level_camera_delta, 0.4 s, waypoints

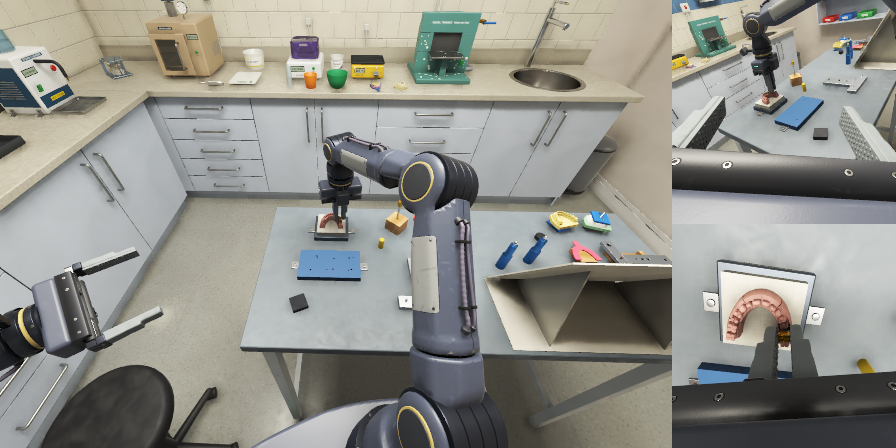R 12 574 614, 0 100 1, 98 0 20, 11. L -321 396 261, 79 7 61, 57 29 -77, 110. Base. Camera 643, 0 70 71, 100 0 0

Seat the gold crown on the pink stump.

R501508500500501500489 L500500500500500500500 B500500500
